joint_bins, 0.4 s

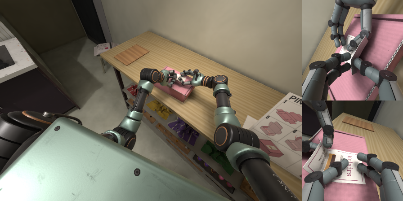R joints 48 -11 37 59 -63 -12, 707 74 94, 30 87 -39, 93 -19 30, 16, tips 0 -17 145, 12 16 146, -12 16 146. L joints 16 -7 101 17 -69 7, 650 113 107, 71 -38 -59, -70 -27 -66, 4, tips 0 11 144, 12 -11 146, -12 -11 146. Torso joints 696. Base. Camera 118 29 627, 52 23 -82, 41 -91 0

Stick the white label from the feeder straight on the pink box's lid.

128 128 129 128 128 128 44 128 128 128 128 128 128 128 128 128 161 127 103 115 79 143 44 128 135 128 128 125 129 128 124 128 128 128 128 128
